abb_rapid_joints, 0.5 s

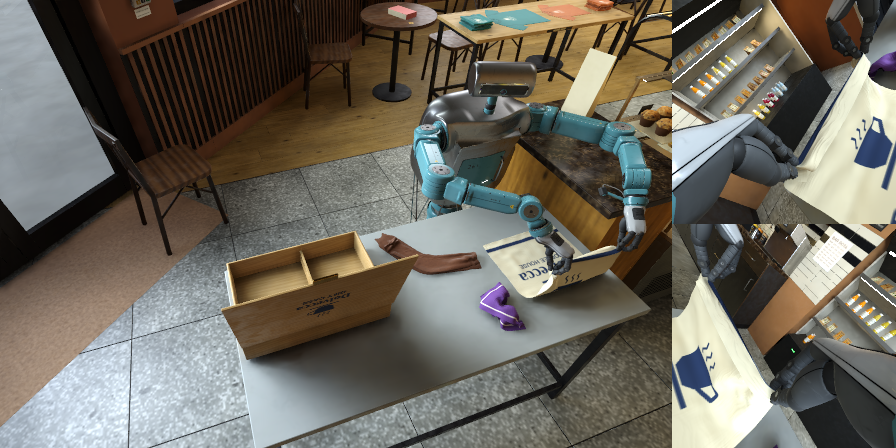R joints 112 28 -97 78 73 -47 35, 697 -88 173, 15 7 -99, 89 42 17, 0, tips 13 37 125, 23 49 125, 5 53 126. L joints 107 39 -90 81 77 -49 22, 698 177 173, 15 -7 -99, -89 42 -17, 0, tips 14 -39 125, 23 -48 125, 5 -50 126. Torso joints 197. Base. Camera 1227 -977 1162, -67 22 -70, 33 95 -2
T_ROB_R: MoveAbsJ [111.9,27.5,-97.3,78.4,73.2,-47.3,35.3], vmax, fine, tool0;
T_ROB_R: g_MoveTo 0.0;
T_ROB_R: Set_thumb [13.2,36.9,125.4];
T_ROB_R: Set_index [23.3,49.3,125.4];
T_ROB_R: Set_middle [5.2,53.4,126.2];
T_ROB_L: MoveAbsJ [107.1,39.5,-89.6,80.7,76.8,-48.8,21.9], vmax, fine, tool0;
T_ROB_L: g_MoveTo 0.0;
T_ROB_L: Set_thumb [14.3,-38.6,125.1];
T_ROB_L: Set_index [23.5,-48.1,125.0];
T_ROB_L: Set_middle [4.7,-49.7,125.6];
Set_torso [197.0];
Set_base [0.0,0.0,0.0];

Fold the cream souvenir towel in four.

T_ROB_R: MoveAbsJ [115.2,31.7,-96.5,90.0,73.3,-54.8,41.3], vmax, fine, tool0;
T_ROB_R: Set_thumb [17.0,62.5,115.5];
T_ROB_R: Set_index [19.7,36.4,119.5];
T_ROB_R: Set_middle [4.7,44.1,122.0];
T_ROB_L: MoveAbsJ [110.1,44.3,-89.1,92.4,75.9,-56.4,28.4], vmax, fine, tool0;
T_ROB_L: g_MoveTo 0.5;
T_ROB_L: Set_thumb [17.3,-61.1,116.5];
T_ROB_L: Set_index [19.1,-34.3,119.0];
T_ROB_L: Set_middle [5.0,-42.8,122.0];
Set_base [-0.1,-0.1,0.0];
